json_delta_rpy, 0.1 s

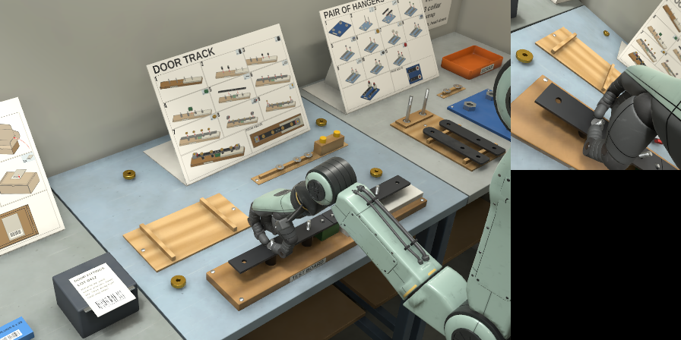R 504 120 911, 0 0 -100, 98 17 0, 4, tips 22 38 129, 24 69 131, 8 53 78, -13 51 69. Base. Camera -355 666 1812, 71 -41 -57, -48 -87 4

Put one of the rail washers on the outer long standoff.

{"arm": {"grip": 0.05}}
